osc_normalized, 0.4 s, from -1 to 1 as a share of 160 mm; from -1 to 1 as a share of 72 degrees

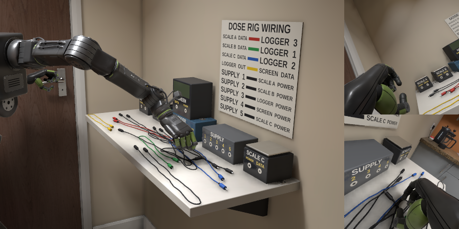R 64 -806 39, 17 -16 -97, -51 -86 5, 10, tips 18 29 106, 17 65 108, 7 43 74, -10 40 66, -22 39 60. L 407 -64 169, 40 -71 -59, -42 43 -80, 9, tips 18 -30 106, 17 -65 108, 6 -43 74, -10 -40 66, -22 -39 60. Base. Camera -1178 -1131 504, 93 28 -25, 29 -96 1

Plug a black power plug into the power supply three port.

[0.034, -0.128, 0.073, 0.001, -0.001, -0.148, 0.79, 0.000, 0.000, 0.000, 0.000, 0.000, 0.000, 0.000, 0.000, 0.000, 0.000, 0.000, 0.000, 0.000, 0.000, 0.000, -0.002, 0.002, 0.001, 0.000, 0.000, 0.000, 0.81, 0.000, 0.000, 0.000, 0.000, 0.000, 0.000, 0.000, 0.000, 0.000, 0.000, 0.000, 0.000, 0.000, 0.000, 0.000, 0.000, 0.000, 0.000]
